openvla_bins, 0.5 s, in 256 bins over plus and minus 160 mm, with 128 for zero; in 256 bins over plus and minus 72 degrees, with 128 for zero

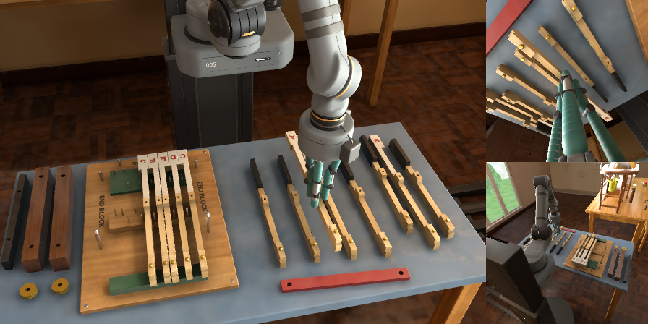R 155 70 1054, 0 74 67, -98 13 -15, 20. Base. Camera 840, 0 -74 -67

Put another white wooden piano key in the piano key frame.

56 117 99 127 128 128 24 128 128 128
